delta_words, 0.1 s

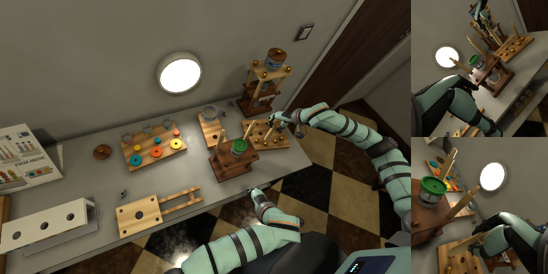R 350 683 451, 1 100 1, -70 0 72, 14, tips 13 24 104, 20 51 105, 5 52 105. L 219 692 137, 0 100 0, 27 0 -96, 60, tips 13 11 103, 13 -87 105, 5 -37 63. Base. Camera 965, 6 87 49, 100 -7 0

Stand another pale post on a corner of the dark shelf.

R left 29 up 29 near 36 ccw 7 close 14t501513496i498494498m500493497 L right 0 open 1t500500500i500498499m500500500 B500500500
